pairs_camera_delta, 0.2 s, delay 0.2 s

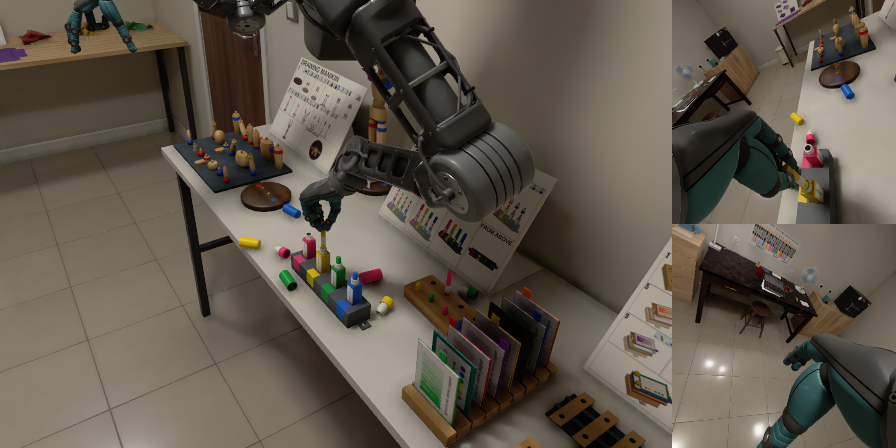R -487 -371 1084, -1 84 54, -100 0 -2, 96, tips 15 -12 123, 23 106 124, 6 106 125, -10 40 66. L -29 0 1132, 2 80 60, 89 25 -37, 0, tips 14 -37 124, 25 -54 126, 6 -49 125, -10 -43 56. Base. Camera 1585, 1 -84 -54

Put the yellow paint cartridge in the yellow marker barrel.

R: position x=+0 y=+0 z=+0 thumb thumb_x=+0 thumb_y=+0 thumb_z=+0 index index_x=-1 index_y=+0 index_z=+0 middle middle_x=-1 middle_y=+0 middle_z=+0 ring ring_x=+0 ring_y=+0 ring_z=+0 | L: position x=+0 y=+30 z=+19 rotation rx=+0.2 ry=-0.1 rz=+0.3 thumb thumb_x=+3 thumb_y=-7 thumb_z=-2 index index_x=-3 index_y=+9 index_z=-4 middle middle_x=+0 middle_y=-1 middle_z=+0 ring ring_x=+0 ring_y=+0 ring_z=+0 | base forward=+0 left=+0 turn_left=+0.0
